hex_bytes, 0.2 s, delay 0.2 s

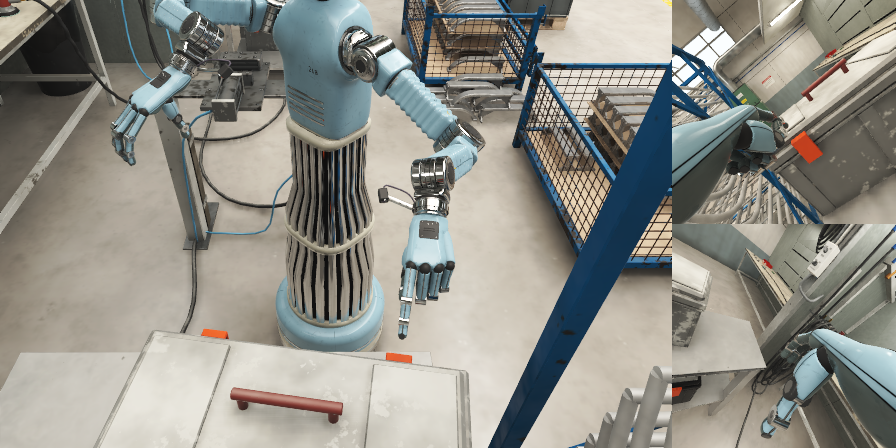R -375 601 900, 0 100 0, -70 0 -71, 108, tips 16 23 126, 25 155 127, 7 155 127, -11 156 122, -28 156 103. L 138 711 563, -3 97 -26, 14 26 95, 0, tips 35 -118 86, 32 -167 127, 6 -63 69, -9 -58 64, -21 -58 56. Camera 1012, 0 68 74, 100 0 0

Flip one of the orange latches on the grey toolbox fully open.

7FE80180080080080100080080080080080080080080080080080080080080080080B7F19B4800800801FFF800800800800800800800800800800800800800800800
